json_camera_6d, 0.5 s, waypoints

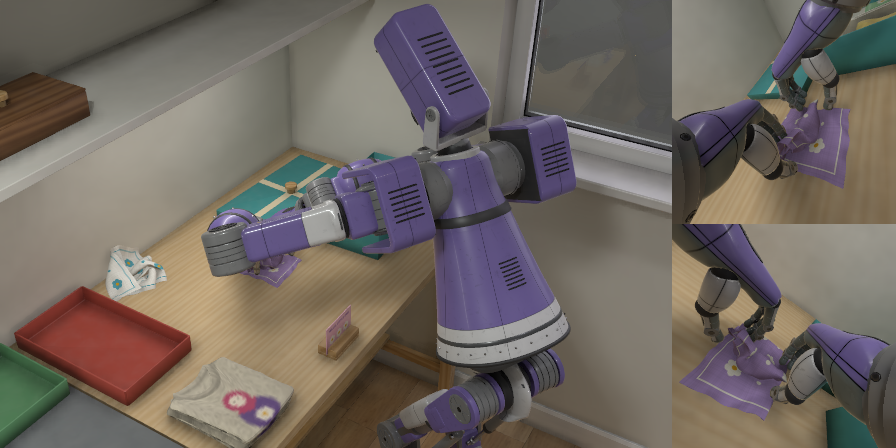R -140 62 2153, -6 83 55, -85 -33 42, 37, tips 15 21 124, 21 72 125, 4 73 125, -13 73 121. L -206 101 2096, 4 81 59, 18 58 -80, 34, tips 15 -22 125, 21 -71 125, 4 -72 126, -13 -71 122. Base. Camera 1281, 0 -83 -55
{"right": {"position": [-0.140, 0.062, 2.153], "rotation": [-0.530, 0.445, -0.722, -0.846, -0.333, 0.416], "gripper": 0.037, "thumb": [0.015, 0.021, 0.124], "index": [0.021, 0.072, 0.125], "middle": [0.004, 0.073, 0.125], "ring": [-0.013, 0.073, 0.121]}, "left": {"position": [-0.206, 0.101, 2.096], "rotation": [0.982, -0.144, 0.123, 0.185, 0.575, -0.797], "gripper": 0.034, "thumb": [0.015, -0.022, 0.125], "index": [0.021, -0.071, 0.125], "middle": [0.004, -0.072, 0.126], "ring": [-0.013, -0.071, 0.122]}, "base": [0.000, 0.000, 0.000]}

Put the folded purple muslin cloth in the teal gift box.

{"right": {"position": [-0.145, 0.025, 2.129], "rotation": [-0.502, 0.454, -0.736, -0.863, -0.318, 0.392], "gripper": 0.037, "thumb": [0.015, 0.021, 0.124], "index": [0.021, 0.073, 0.125], "middle": [0.004, 0.073, 0.125], "ring": [-0.013, 0.073, 0.121]}, "left": {"position": [-0.209, 0.064, 2.072], "rotation": [0.972, -0.174, 0.155, 0.228, 0.570, -0.790], "gripper": 0.035, "thumb": [0.015, -0.022, 0.125], "index": [0.021, -0.071, 0.125], "middle": [0.004, -0.072, 0.126], "ring": [-0.012, -0.071, 0.122]}, "base": [0.000, 0.000, 0.000]}
